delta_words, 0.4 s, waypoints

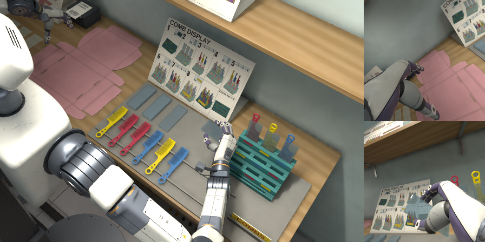R 158 1081 744, -33 34 88, 65 -59 47, 46, tips 15 13 124, 23 74 125, 6 74 125, -10 43 56, -22 42 51. L -425 977 1102, 0 100 0, -61 0 -79, 96, tips 15 12 123, 21 -106 124, 4 -106 125, -13 -107 122, -28 -104 102. Camera 1272, 4 81 58, 100 -4 0

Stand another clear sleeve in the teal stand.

R right 78 up 22 near 37 tipaway 12 cw 28 tipleft 24 close 15t501514498i499493499m500493498r500500500l500500500 L away 1 tipaway 0
